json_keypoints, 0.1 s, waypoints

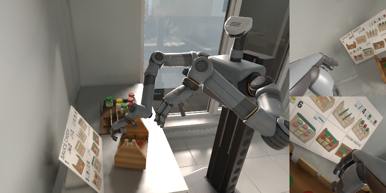R 682 -151 79, -2 -5 -100, 87 -49 1, 17, tips 17 30 124, 25 64 124, 6 64 125, -13 40 67. L 568 188 398, 0 0 -100, -100 0 0, 96, tips 17 13 122, 29 -106 123, 6 -107 125, -18 -107 121. Camera 947 724 811, -39 -80 -45, -90 43 2
{"right": {"points": [684.2, -145.2, 198.7, 666.0, -141.6, 78.6, 698.6, -159.9, 79.0], "thumb": [17.1, 29.9, 123.7], "index": [25.0, 63.8, 124.4], "middle": [5.6, 63.7, 124.5], "ring": [-13.1, 40.2, 67.2]}, "left": {"points": [568.4, 187.8, 517.9, 510.3, 187.8, 397.9, 626.3, 187.7, 397.9], "thumb": [16.9, 12.6, 122.0], "index": [29.1, -106.0, 123.5], "middle": [5.6, -106.9, 124.6], "ring": [-18.0, -107.0, 121.0]}}

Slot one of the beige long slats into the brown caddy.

{"right": {"points": [685.6, -145.9, 183.7, 666.0, -141.6, 63.9, 698.7, -159.9, 63.7], "thumb": [17.2, 29.6, 123.7], "index": [24.8, 63.6, 125.1], "middle": [5.6, 63.2, 125.1], "ring": [-13.1, 40.2, 67.3]}, "left": {"points": [568.4, 186.9, 517.8, 510.4, 186.9, 397.8, 626.4, 186.9, 397.7]}}
